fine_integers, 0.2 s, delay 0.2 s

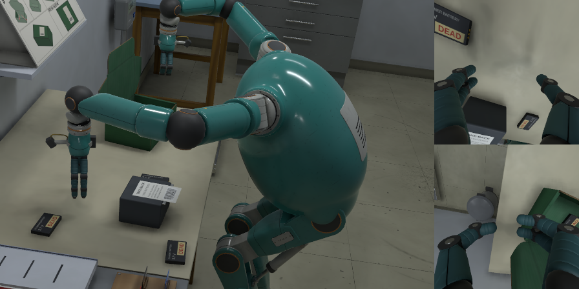R 473 -197 137, 2 0 -100, -37 93 0, 30, tips 0 -24 130, 12 23 131, -12 23 131. L 493 470 65, 0 0 -100, 41 -91 0, 104, tips 0 61 145, 12 -60 147, -12 -60 147. Base. Camera -104 1819 972, 15 -87 -46, -97 -23 11
47299,-19719,13715,-5911,30673,-4,3003,0,-2395,12968,1151,2310,13093,-1152,2327,13090,49336,47046,6495,30694,6622,-32,10399,0,6124,14535,1152,-5983,14699,-1152,-5988,14676,0,0,0

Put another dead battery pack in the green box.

47303,-19717,13714,-5912,30677,-12,2992,0,-2372,13007,1152,2300,13101,-1152,2371,13157,51082,57628,5016,31353,2358,109,10441,0,6145,14530,1152,-6021,14693,-1151,-6025,14669,1,5,2
